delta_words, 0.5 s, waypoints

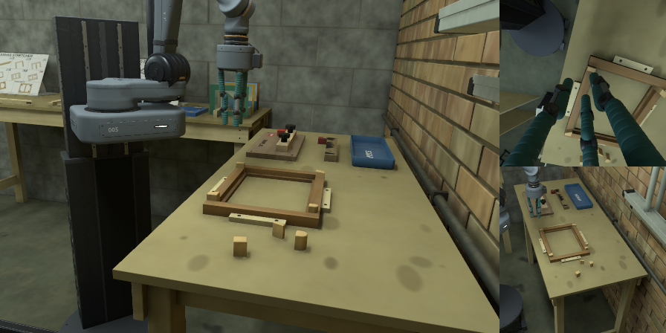R -38 188 1061, -1 100 0, 68 1 73, 33. Base. Camera 1208, 1 29 96, 100 -4 0

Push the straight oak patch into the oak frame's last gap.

done
